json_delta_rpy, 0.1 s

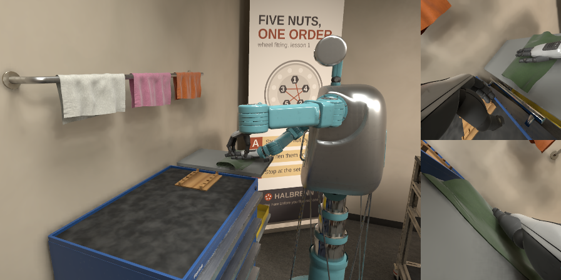R 481 -56 919, 43 2 -90, 90 4 43, 29, tips 55 104 74, 27 144 97, 5 152 103. L 402 167 1073, 0 1 -100, -99 16 0, 42, tips 15 -18 124, 21 -76 126, 4 -75 126. Base. Camera -27 1288 1439, 44 -86 -24, -89 -46 -1

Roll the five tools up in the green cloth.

{}
